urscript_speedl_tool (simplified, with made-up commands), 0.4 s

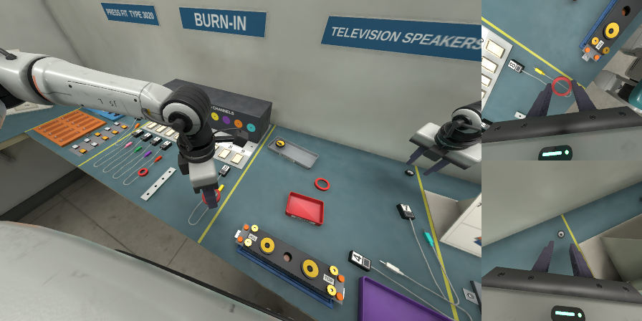R 601 411 349, 41 89 23, 48 0 -88, 40. L -83 392 230, 0 100 1, 26 1 -96, 50. Base. Camera 498, 0 74 67, 100 0 0

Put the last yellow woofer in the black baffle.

right: speedl(in_tool([0.107, -0.006, 0.060, -0.19, 0.12, 0.29]), a=5)
right: rq_move(175)
left: speedl(in_tool([0.000, 0.000, 0.000, 0.00, 0.00, 0.00]), a=5)
left: rq_move(166)
set_base([0.000, 0.000, 0.000])
